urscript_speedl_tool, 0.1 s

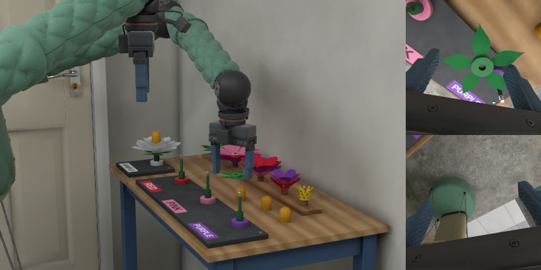R -122 203 1344, 0 100 0, 4 0 -100, 110. L 69 446 1611, 0 100 1, 81 1 -59, 84. Camera 565, 0 21 98, 100 1 0

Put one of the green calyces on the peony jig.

speedl(in_tool([0.000, 0.000, 0.000, 0.00, 0.00, 0.00]), a=5) # right
rq_move(0) # right
speedl(in_tool([-0.163, 0.126, 0.004, -0.02, -0.02, -0.11]), a=5) # left
rq_move(78) # left
